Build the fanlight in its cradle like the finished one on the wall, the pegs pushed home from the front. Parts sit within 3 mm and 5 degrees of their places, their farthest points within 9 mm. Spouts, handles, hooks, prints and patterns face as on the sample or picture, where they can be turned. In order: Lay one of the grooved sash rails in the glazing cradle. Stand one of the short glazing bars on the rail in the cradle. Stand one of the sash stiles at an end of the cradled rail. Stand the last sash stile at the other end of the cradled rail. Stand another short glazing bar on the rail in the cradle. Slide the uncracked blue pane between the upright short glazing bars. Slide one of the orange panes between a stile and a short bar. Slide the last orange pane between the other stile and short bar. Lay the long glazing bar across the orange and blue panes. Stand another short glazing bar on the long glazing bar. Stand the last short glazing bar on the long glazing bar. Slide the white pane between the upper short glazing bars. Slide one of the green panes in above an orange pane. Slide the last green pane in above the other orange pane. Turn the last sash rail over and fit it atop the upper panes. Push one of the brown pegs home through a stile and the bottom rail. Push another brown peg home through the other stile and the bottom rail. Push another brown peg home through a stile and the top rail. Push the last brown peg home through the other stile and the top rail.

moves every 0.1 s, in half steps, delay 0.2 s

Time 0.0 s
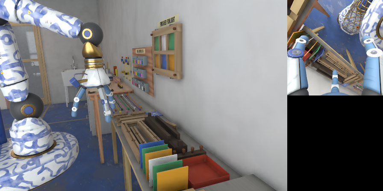C513 R458555407499600500446500584142t500418647i571541647m429541647e381469415

hold
B502504494
B508514480
B517526462
B525536448
B528541440
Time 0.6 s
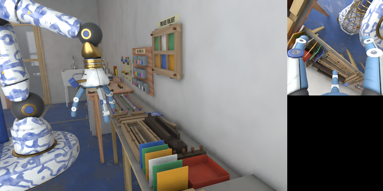C513 R458555408499600500450499586142t500418647i571541647m429541647e381469417

B529542437
B525538444
B520530456
B511517474
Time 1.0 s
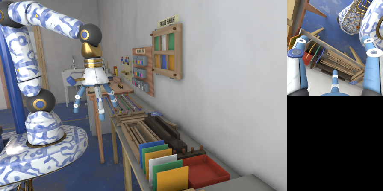C513 R456555415499600500467500595142t500418647i571541647m429541647e383469440

hold
hold
hold
hold
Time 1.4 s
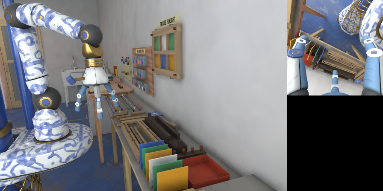C513 R456555416499600500472500596142t500418647i571541647m429541647e384469445

hold
R500490500e500490500
R500474500e500474500
R500460500e500460500
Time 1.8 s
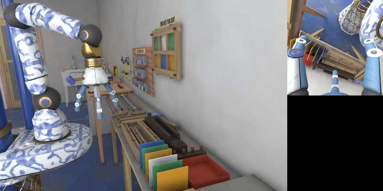C513 R456555416499600500472500596142t500418647i571541647m429541647e384469445

R500452500e498456499
R500452500e498456499
R500460500e502456501
R500478500e504470501
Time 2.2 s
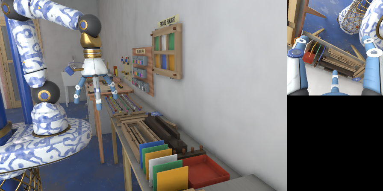C513 R456546417499600500472500596142t500418647i571541647m429541647e383462445

hold
hold
hold
hold
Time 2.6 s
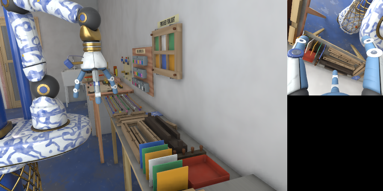C513 R456542417499600500472500596142t500418647i571541647m429541647e384456445

Rt500502499i498499499m502499499
Rt500510503i488493504m512493504
Rt500514504i480488506m520488506
Rt500516504i480488505m520488505
Ri479488503m521488503
Rt500508501i479488501m521488501
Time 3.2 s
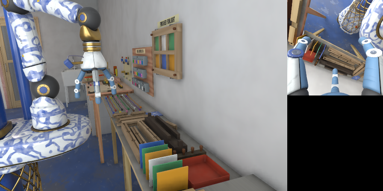C513 R456542417499600500472500596128t500426649i562535650m438535650e384456445

Rt500507500i480488499m520488499
Rt500507499i480489497m520489497
Rt500508499i485491497m515491497
Rt500510498i488494496m512494496
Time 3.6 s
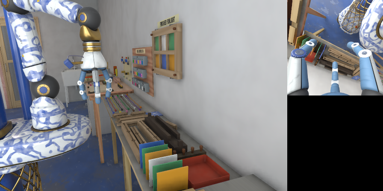C513 R456542417499600500472500596081t500439651i537521652m463521652e384456445

Rt500512497i492496496m508496496
Rt500510497
hold
R504502501500502500500
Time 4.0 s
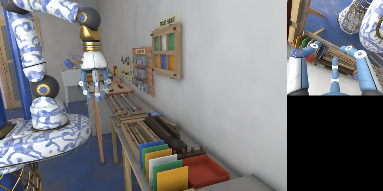C513 R456542417499600500472500596045t500453648i519511647m481511647e384456445

R512506507498508499500
R526512516494516500500
R540520525492526499500
R551528536491534497500
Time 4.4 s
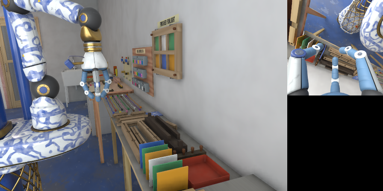C513 R457542417499600500474500597041t500457647i518511646m482511646e385456446

R560538546491542495500
R564550556492546493500
R567562568492552493500
R565574578495556492500
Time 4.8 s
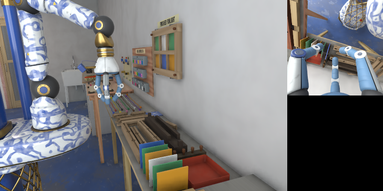C513 R469550426500600492502508600040t500457647i518511646m482511646e398455451

R558584586498558489500e580514532
R549594593502560488500e579520529
R536598597506562489500e579526529
R524602603507562492500e576530530
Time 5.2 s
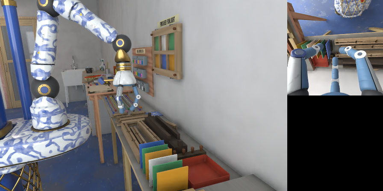C513 R482566442502599487542511590041t500457647i518511646m482511646e416458459

R511600602511560493500e571532528
R500594596513558494500e565532526
R491582586512552496500e556532521
R485572575513546500500e548530516
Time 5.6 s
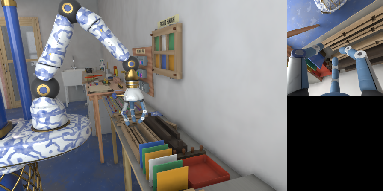C513 R486585461502599490574506567041t500457647i518511646m482511646e428464464

R483558564512538502500e538526512
R486544550508528501500e529520509
R488528532506520500500e518514503
R492516516
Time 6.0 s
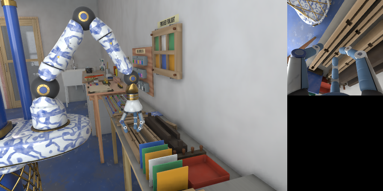C513 R483601477499600497593502538041t500457647i518511646m482511646e439470469

R498504506503504499500
hold
hold
hold
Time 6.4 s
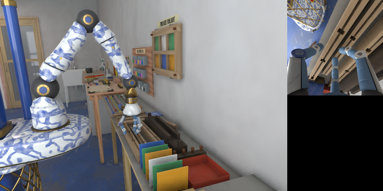C513 R481605482499600499596501529041t500457647i518511646m482511646e441472470

hold
R501514498
R501526496
R501530496
R501526498
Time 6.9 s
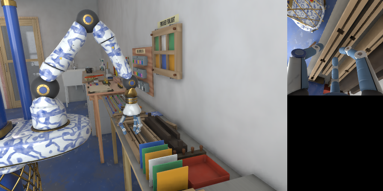C513 R481607481500600500596501529041t500457647i518511646m482511646e443474470

R500516500
hold
hold
Rt500503500i498498500m502499500
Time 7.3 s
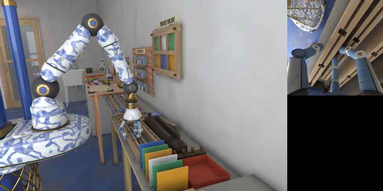C513 R482611481500600500596501529041t500457647i518511646m482511646e446476471

R500500500t500505500i496497500m504497500
Rt500505500
Rt500506500i496498500m504497500
Rt500506500i496498500m504498500
Rt500503500i496498500m504498500
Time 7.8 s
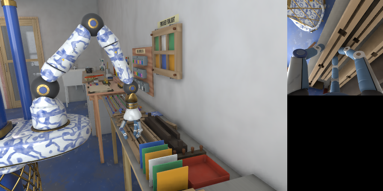C513 R482611481500600500596500529033t500461647i515509647m485509647e446476471

Rt500500499i496498500m504498500
Ri495497500m505497500
Ri495497500m505497500
Ri495497500m505497500
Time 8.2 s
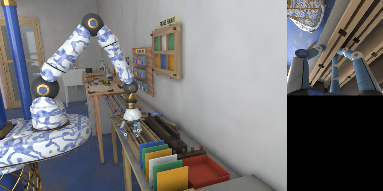C513 R482611481500600500596501529026t500463647i511507647m489507647e446476471

Rt500501500i499499499m505497499
Rt500507499i492495495m508495495
Rt500521494i479487483m521487483
Rt500531487i468481469m532481468
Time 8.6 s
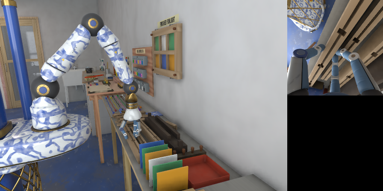C513 R482611481500600500596500529021t500461647i508505647m493505648e446476471

Rt500533485i466480466m533480466
Rt500533485
Rm533480467
Rt500532486
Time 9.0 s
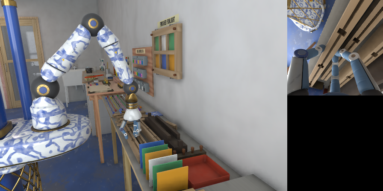C513 R482611481500600500596500529016t500464646i505504645m495504645e446476471

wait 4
R500496500
hold
hold
hold
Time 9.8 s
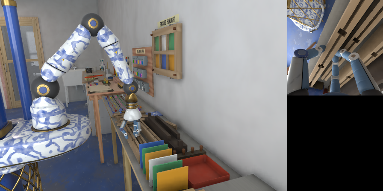C513 R482611481500600500596500529016t500465646i505504645m495504645e446476471

R501478498
R504456500
R519434505
R541420511
R564418517
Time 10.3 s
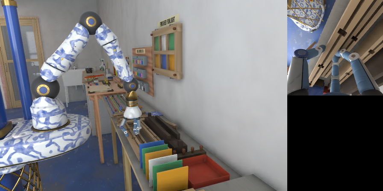C513 R482605481500600500596500529016t500465646i505504645m495504645e441472469

R582428522
R595448527
R602464530
R604478530
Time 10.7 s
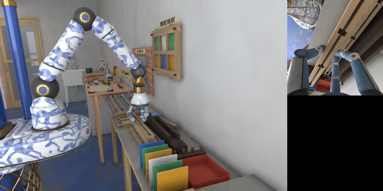C513 R494591485500600500596501529016t500465646i505504645m495504645e439471469

R600486529
R577502522
R552514515
R525514507
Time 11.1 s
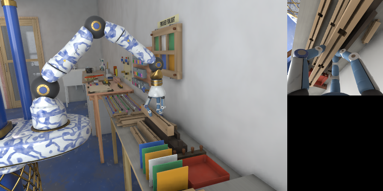C513 R518586492499600499596501529016t500465646i505504645m495504645e453483473

R508508501
hold
hold
hold
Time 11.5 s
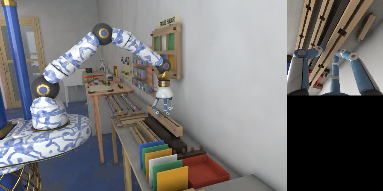C513 R523589493499600499596501529016t500465646i505504645m495504645e455486473

hold
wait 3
R499508502499500502500
R499518502499500504500
R499520502
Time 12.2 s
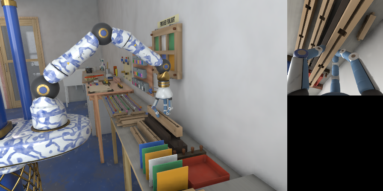C513 R523589493500600499596500529016t500465646i505504645m495504645e455486473

R500516500
hold
hold
hold
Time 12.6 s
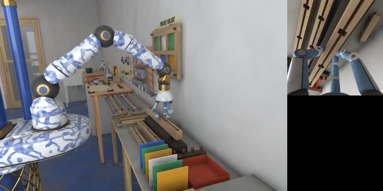C513 R523594493498600499596502529016t500465646i505504645m495504645e457488474

R500510500
R500524500
R500526500
R498518499
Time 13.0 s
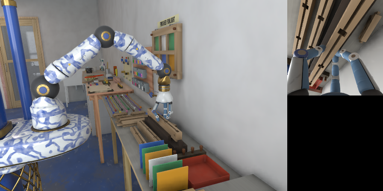C513 R523596493498600499596502529016t500465646i505504645m495504645e458490474

R498508499
hold
hold
R500500500t500490500i497497496m503497495
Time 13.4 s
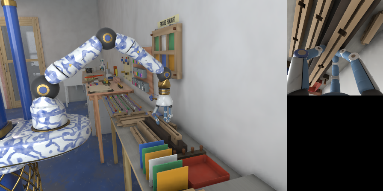C513 R523599493498600499596502529016t500465646i505504645m495504645e459491475

Rt500481499i510505501m491504500
Rt500478498
Rt500486499i512507502m489506502
Rt500503501i510505502m487507503
Rt500511502i505503501m492504502
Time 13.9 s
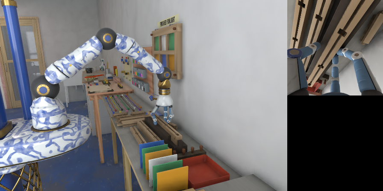C513 R523599493498600499596502529038t500446645i512508645m489507645e459491475

Rt500511501i504502501
Rm497501501
Rt500503500i500500501
hold
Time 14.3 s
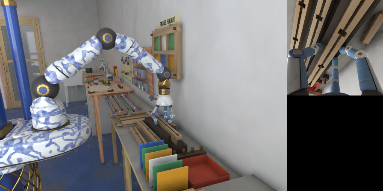C513 R523599494498600499596502529043t500455646i519511647m481511647e459491475

Ri499499500m499500500
Ri498499500
R500500500i498498499m502499500
R500484500m503499500
R499464502501500498500m502499500
R497442520504494495500i501501500m501500500
R497428544509488488500
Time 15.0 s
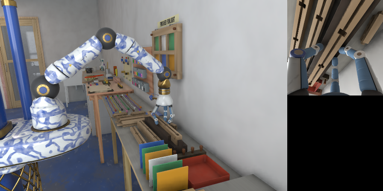C513 R523596494498600499596502529039t500457646i517509646m482510647e457489474

R512430564514482484500
R533444572520480480500m499500500
R559482565526482482500
R570520554529484485500
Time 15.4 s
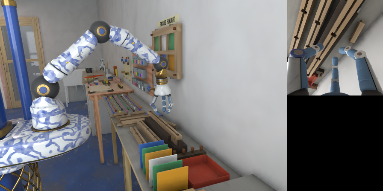C513 R524584502506600505593493536040t500457646i518510646m483510647e453483474

R559562543531486486500
R539588538530490488500
R520598533528492489500
R509590527524492492500
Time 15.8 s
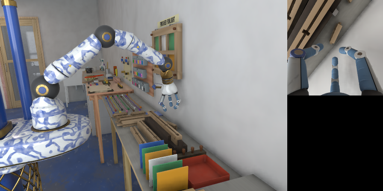C513 R536587515515596526586475544040t500457646i518510646m482510647e459490471

R504568518517494494500
R500546511512498496500
R498524506
R496514500503500499500t500499501
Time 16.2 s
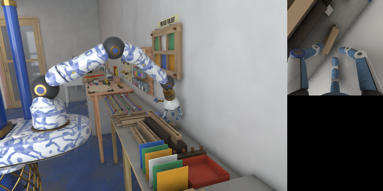C513 R539605521518589542582463544040t500457646i518510646m482510647e468502465

Rt500496501
R496502499t500494501
Rt500504500
Rt500511499
